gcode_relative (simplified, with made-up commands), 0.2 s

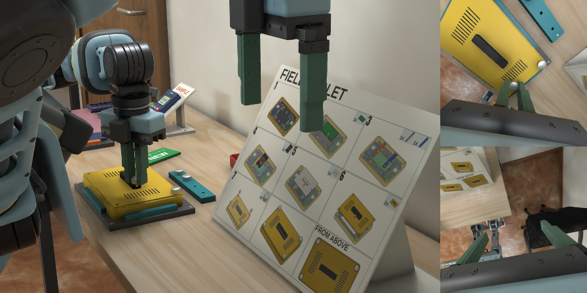R 365 -404 1101, -1 -1 -100, 0 -100 1, 110. L 395 175 836, -1 0 -100, 52 -85 0, 16. Base. Camera 21 -1011 1283, 40 87 -31, 90 -43 -3

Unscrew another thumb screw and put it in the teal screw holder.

T2 G91 G1 X30.4 Y12.5 Z-0.2 A-0.2 B0.2 C-18.5 S9.3
